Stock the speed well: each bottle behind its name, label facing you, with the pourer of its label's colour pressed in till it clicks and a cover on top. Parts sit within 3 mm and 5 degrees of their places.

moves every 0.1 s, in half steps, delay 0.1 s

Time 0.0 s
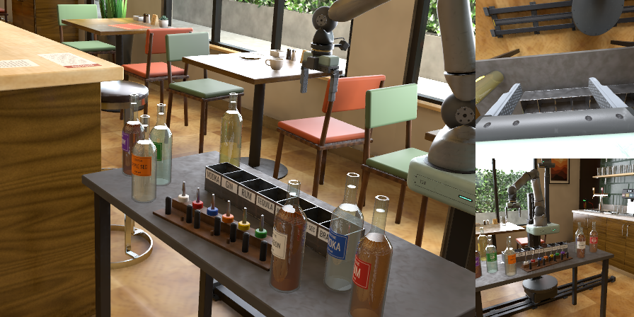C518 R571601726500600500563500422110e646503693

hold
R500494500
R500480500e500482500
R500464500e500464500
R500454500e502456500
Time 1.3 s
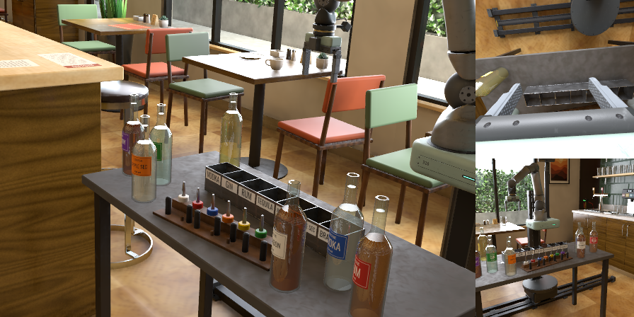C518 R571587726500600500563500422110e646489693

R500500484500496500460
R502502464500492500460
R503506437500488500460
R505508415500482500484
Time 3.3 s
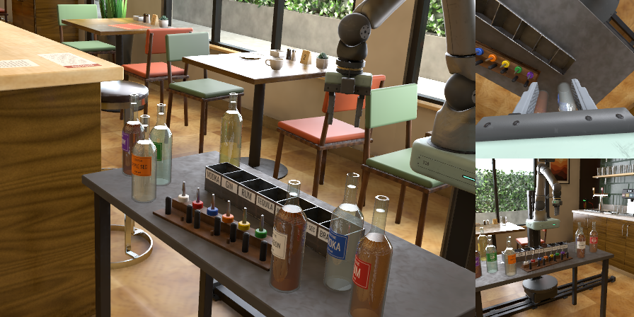C518 R577596626500600500599500484053e641491672

R507512395498478500500
R505510393498478500500
R505510393500476500500
R507510393500476500500
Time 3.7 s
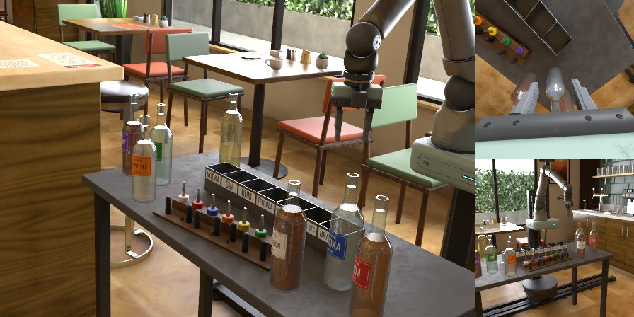C518 R578599601501600501600499502053e632497662

R507510393498478502500
R507510393498478502500
R505510393498478500500
R505512393498478500500
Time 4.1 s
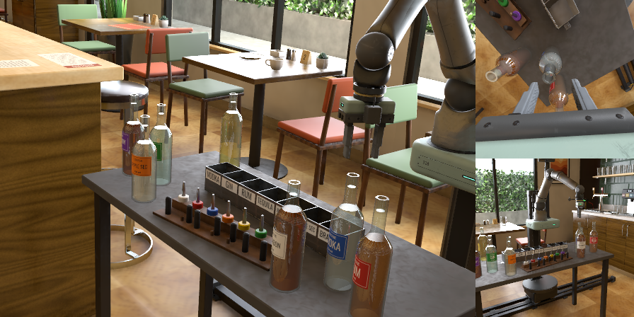C518 R580601574500600500598500521053e624508645

R505512399500478500500
R506510407500480500500
R503506431498486500500
R501504458498492500500
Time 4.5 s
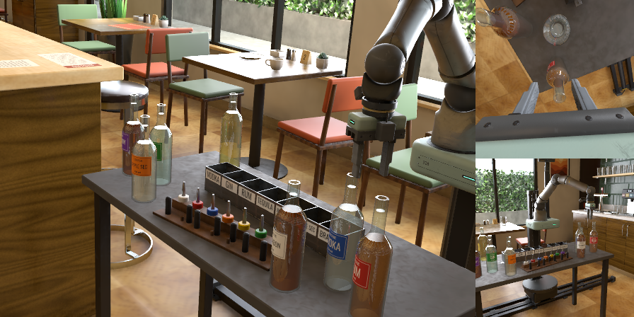C518 R581603554501600501593499535053e620520632

R500502480
hold
hold
hold
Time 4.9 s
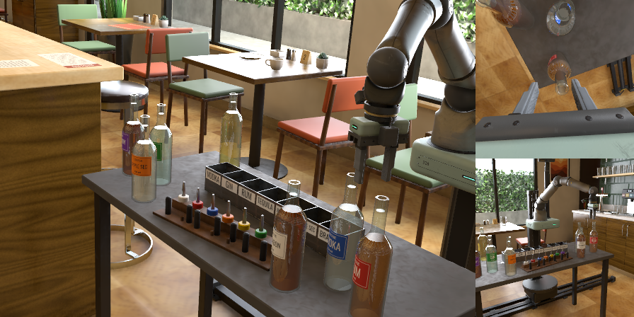C518 R581604552501600500593499537053e620522630

R509500493
R517502486
R522516480500502502500
R522532480
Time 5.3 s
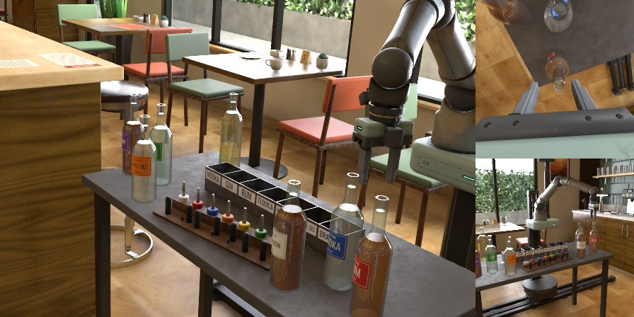C518 R583604550500600500593500537053e620522629

R517542486500502500500
R508546495
R502548500
R500546500
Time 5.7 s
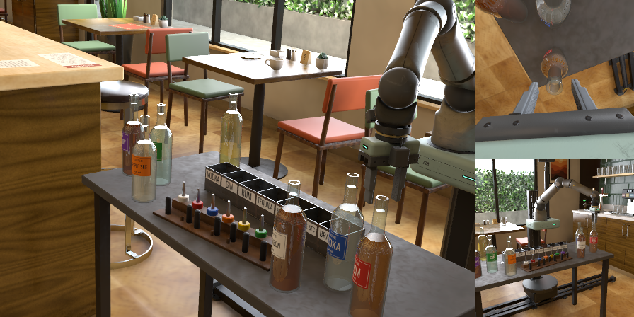C518 R586615547500600500594500535053e621526625

R500538500
R500528500
R500514500
hold
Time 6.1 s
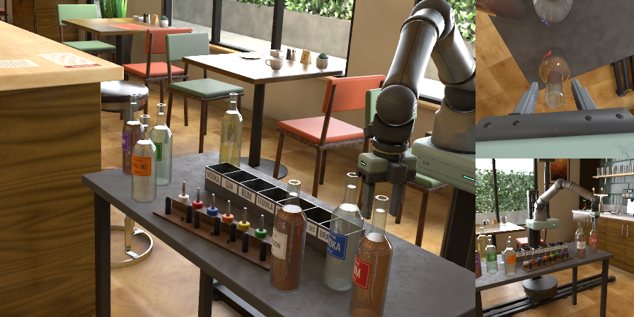C518 R586621547500600500593500535053e620528624

hold
R500500500500500500460
R500500500500500500460
R500500500500500500460
R500500500500500500490
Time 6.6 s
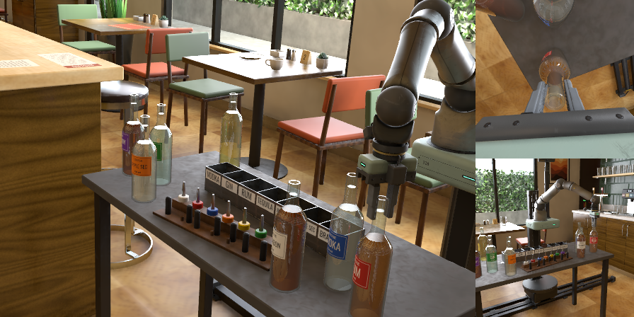C518 R586621547500600500593500535027e620529624

R502500500500500500490
R500500500500500500490
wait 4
R502488500
R502472500
R500440500
R500412500
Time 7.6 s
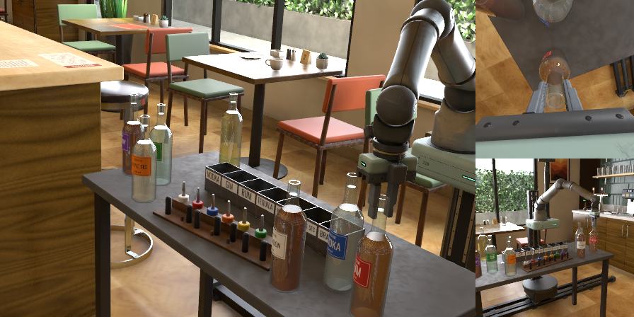C518 R586619547501600501593499535027e620527625

R504388504
R511388513498498502500
R528416535498496500500e519442548
R543450562498492500500
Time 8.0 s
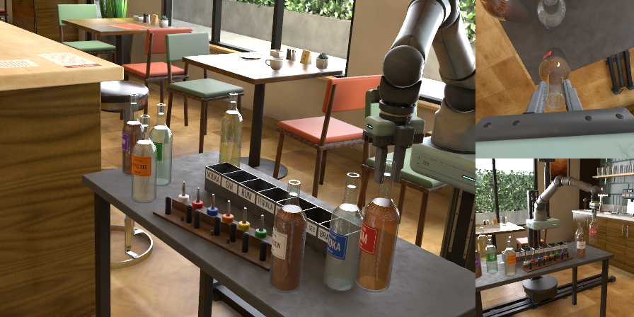C518 R587599548500600501593500536027e624520629

R547474585500490500500
R544486596502490500500
R533492603504490500500
R519492605502488500500
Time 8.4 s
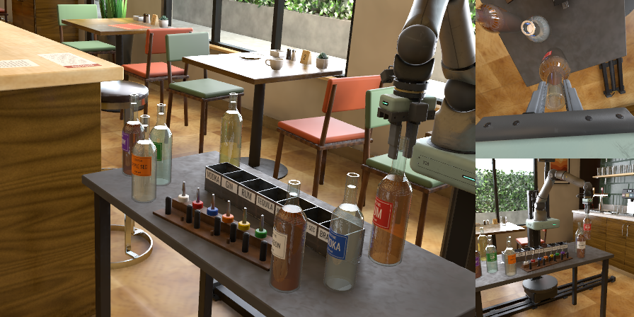C518 R597594566500600499591501542027e630504645

R499492603502488500500
R477492601502488500500
R456492597502488500500
R443490591500490502500
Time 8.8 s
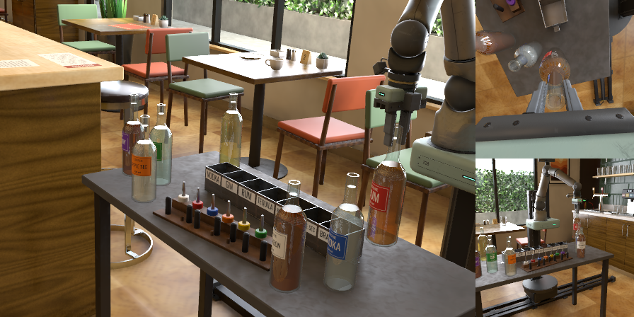C518 R597594589501600500586500551027e637495660

R437492587500490502500
R437494587500490500500
R439492587502490500500
R439492587502490502500
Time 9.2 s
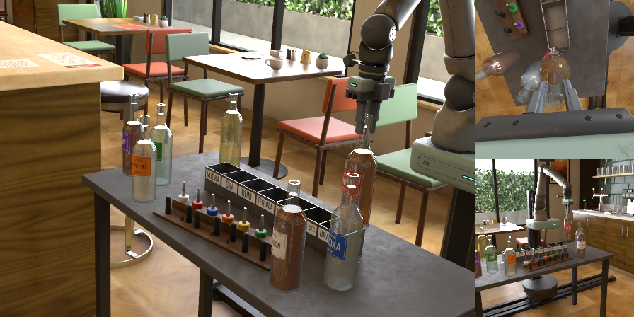C518 R582594611501600500581500558027e637493670

R439494587500490500500
R439492587500490500500
R437492587500490502500
R439492587500490502500
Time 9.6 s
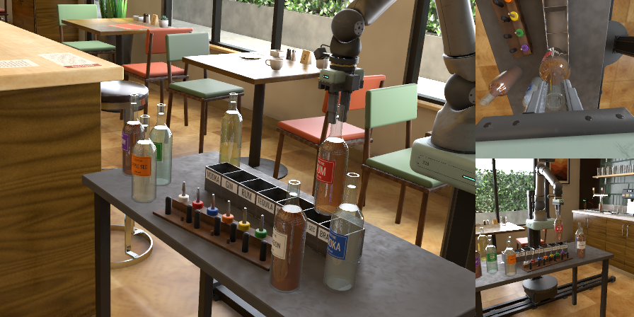C518 R568593630500600500576500565027e634493676

R439492587500488500500
R439494585500488500500
R439494587500490500500
R439492587500490500500
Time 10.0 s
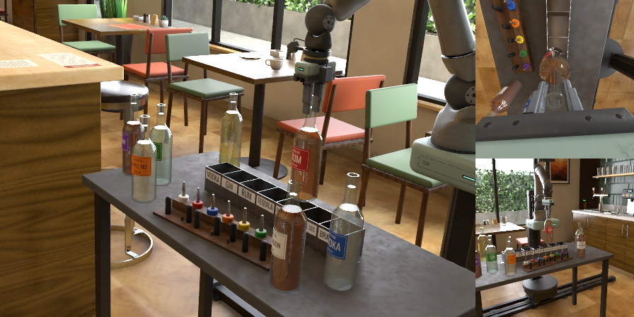C518 R554594650500600500570500571027e628495682

R439492587500490500500
R439494585500490502500
R439492587500490502500
R441492585500490502500
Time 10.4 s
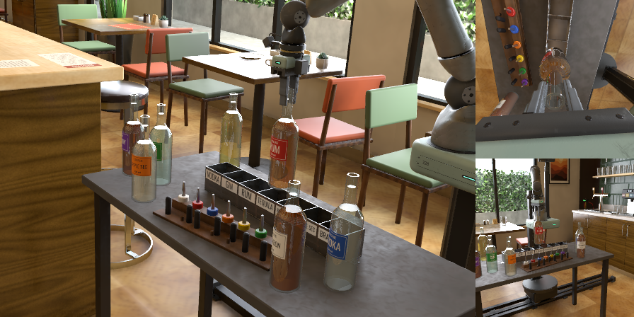C518 R542594667500600500565500576027e622498687

R450494574500492500500
R460498559500494500500
R477508531500496502500
R493514509
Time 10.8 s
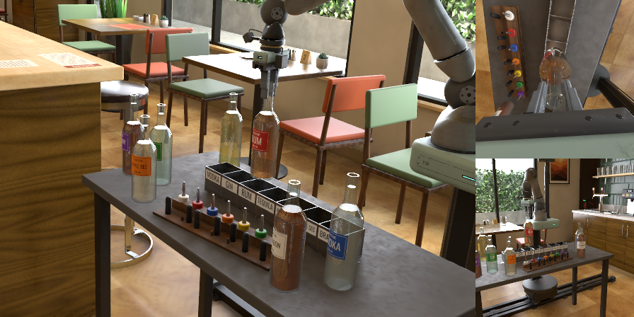C518 R530594685500600500559500580027e614504693

R502506496
R502496498
R502492500
R502492500500500500500
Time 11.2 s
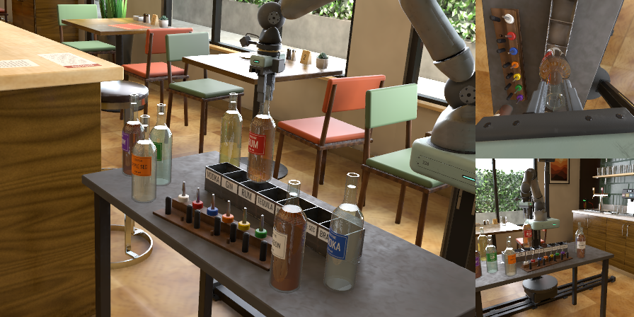C518 R529597685500600500559500581027e613504694

hold
R502502500
R502512500
R502528500500500498500
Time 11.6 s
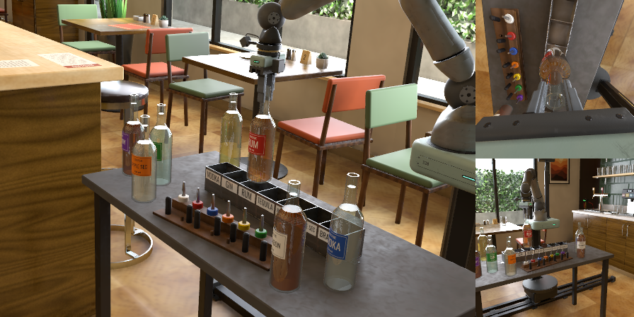C518 R530598685499600500559500581027e613505694

R502544500
R502560500
R502566500
R502556498
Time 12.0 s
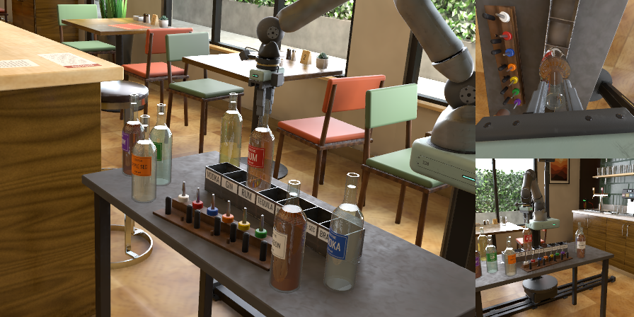C518 R530609685500600500559500581027e609508694

R502536498
R502520500
R502512502
hold
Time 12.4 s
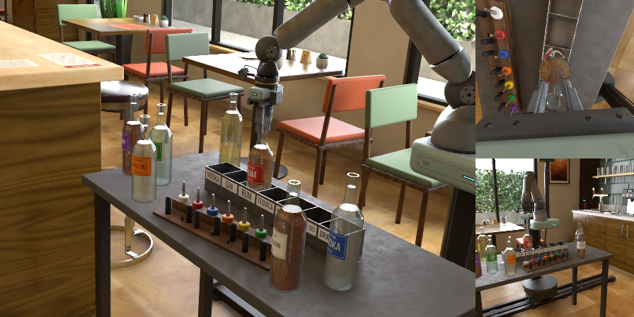C518 R530620684500600500559500581027e605512694

hold
R500494500
R500488502
hold
R498490502
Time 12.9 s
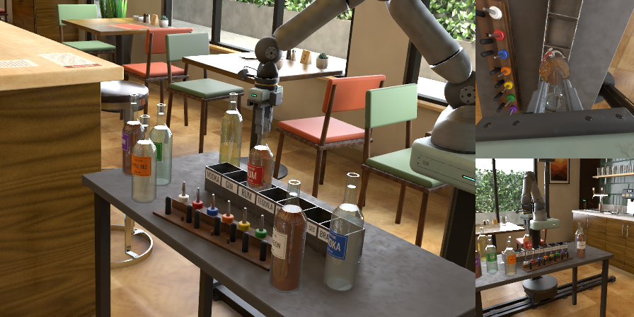C518 R530620684501600500559500581027e605512694

R498498502
R498502502
R500500500
hold
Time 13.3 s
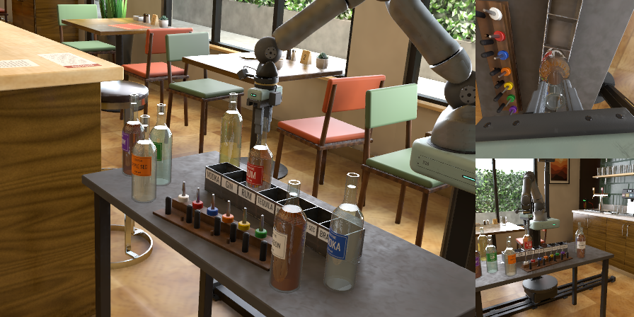C518 R529620685500600500559500581027e604512695

hold
hold
R500508500500500500525
R500510500500500500531
hold
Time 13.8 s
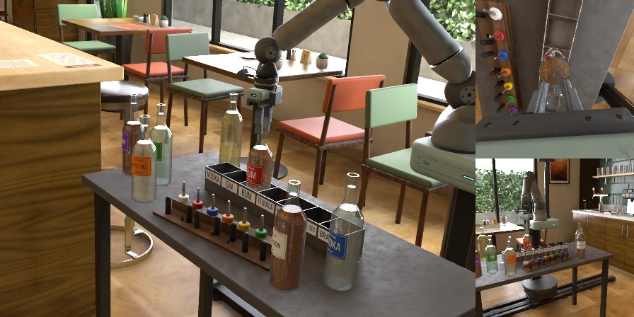C518 R529620685500600500559500581035e604512695

hold
hold
R502498500
R511494493
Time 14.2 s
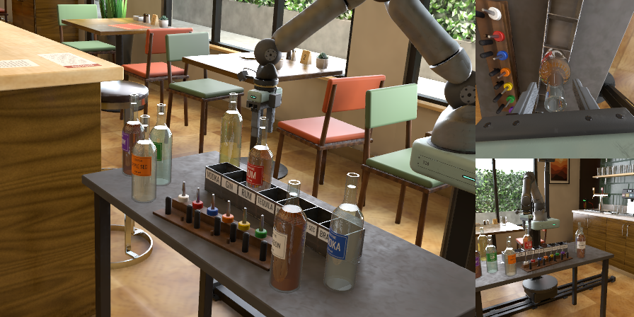C518 R529621685500600500559500581058e604512695

R524488481
R540476461
R550470440500502500496
R535472418500504500500
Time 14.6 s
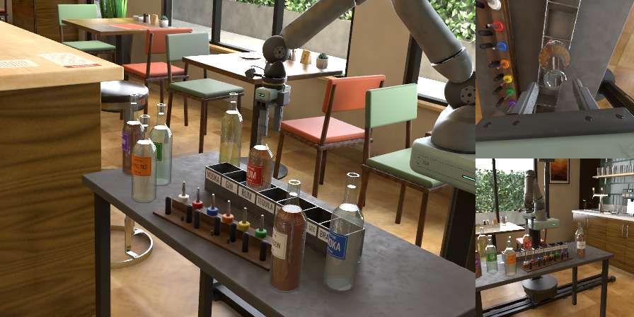C518 R536618679500600500559500581058e608509693

R514480402500506500500
R503484395500508500500
R499486396500508498500
R497486396500508498500
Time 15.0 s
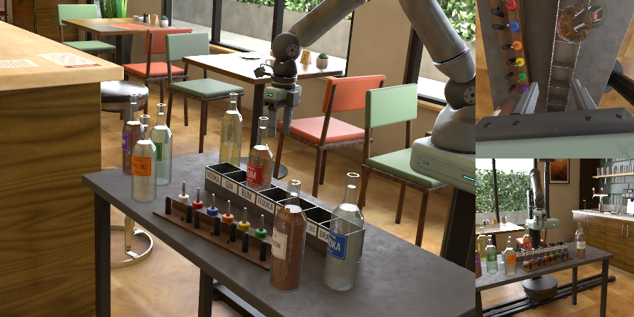C518 R540613657500600500563500577054e612505683

R497488396500508500500
R499486396500508500500
R497486396500508500500
R497488396498508500500
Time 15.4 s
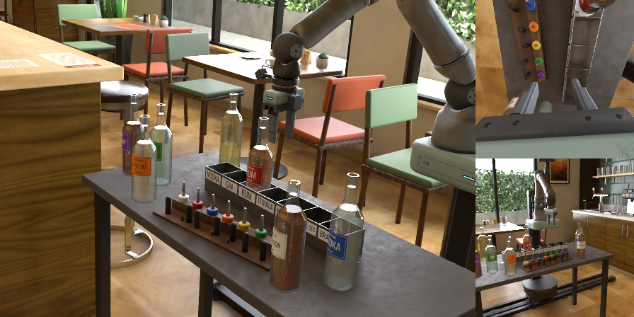C518 R539610633501600500568499573054e609508673

R497486396498508500500
R497486396500508500500
R497488394500508500500
R497488394500508502500
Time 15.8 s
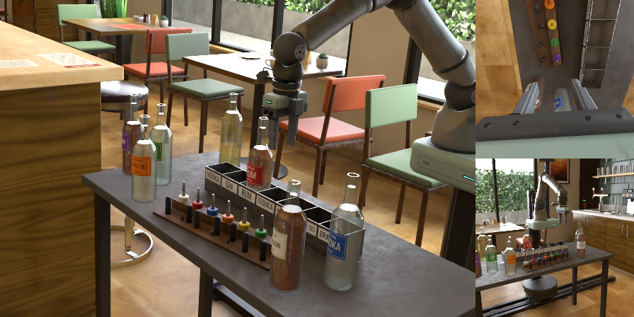C518 R538607610501600500573499569054e606514661

R497486396500508502500
R497486400498506500500
R496488410498506500500
R497492434500506500500
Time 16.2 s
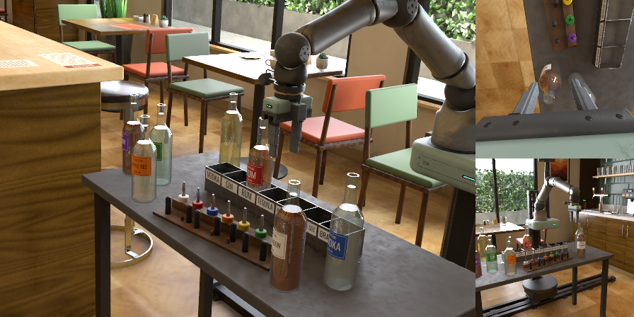C518 R538604587500600500576500565054e604524647

R500496460
R500498482
hold
hold
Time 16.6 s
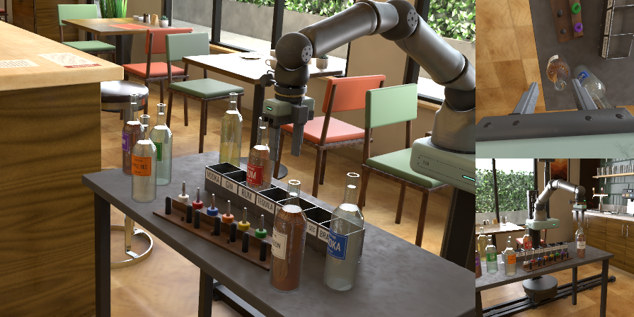C518 R537603579500600500578500563054e603531640

hold
R504500498500506500500
R509502493500512500500
R519508488500518500500
R525516485500524500500
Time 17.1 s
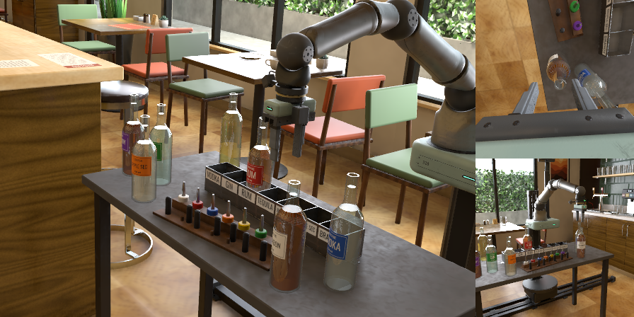C518 R538603578500600500580500559054e603531640

R523530487500524500500
R515544490500518500500
R509552493500510500500
R506554497
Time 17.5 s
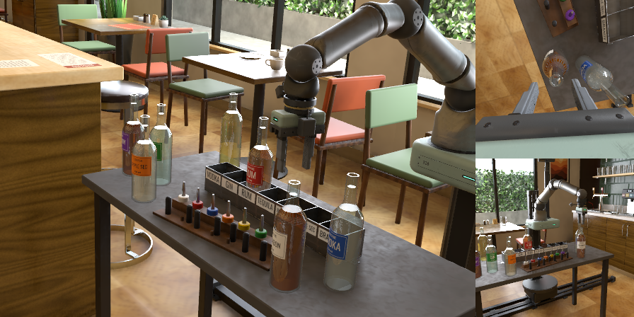C518 R543610576500600500589500545054e605530637

R502554500
R500554500
R500544500
R500532500
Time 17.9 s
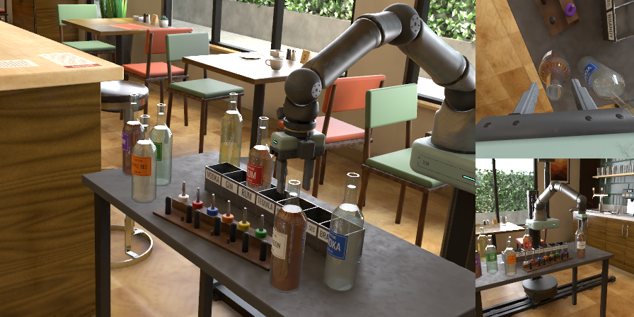C518 R544623575501600500590499544054e603535636

R500516500
R500506500
hold
R500500500500502500460
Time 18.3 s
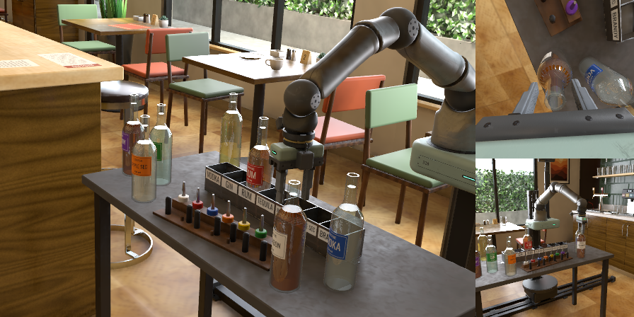C518 R544627575500600500590500544054e603536635

R500498500500502500460
R500498500500500500460
R500500500500500500474
hold
